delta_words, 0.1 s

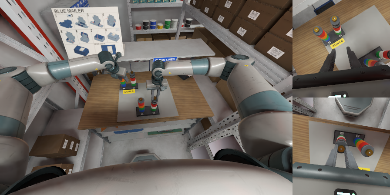R 64 587 423, 0 100 0, -99 0 -11, 24. L -169 526 547, 13 91 40, 95 0 -30, 40. Base. Head -5 54. Camera 798, 0 81 58, 100 0 0

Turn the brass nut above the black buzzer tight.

R up 1 cw 29 close 9 L right 0 B500500500
